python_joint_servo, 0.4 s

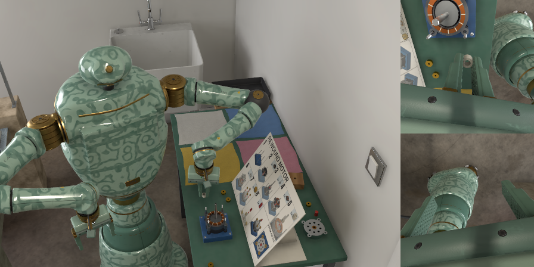R joints 104 54 -110 131 -122 91 -131, 354 -208 189, 0 1 -100, 1 -100 -1, 98. L joints 91 56 -104 134 105 -94 73, 329 211 155, -1 -1 -100, -57 -82 1, 14. Torso joints 366. Base. Camera 1285 -308 1335, -68 36 -63, 49 87 -2
right.servo_j([1.810, 0.934, -1.915, 2.280, -2.126, 1.592, -2.285])
right.gripper.move(0.098)
left.servo_j([1.593, 0.981, -1.812, 2.341, 1.825, -1.642, 1.276])
left.gripper.move(0.014)
torso.move(0.366)
base.move(0.000, 0.000, 0.000)

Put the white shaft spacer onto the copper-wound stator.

left.servo_j([1.664, 0.957, -1.777, 2.165, 1.963, -1.661, 1.299])
left.gripper.move(0.011)
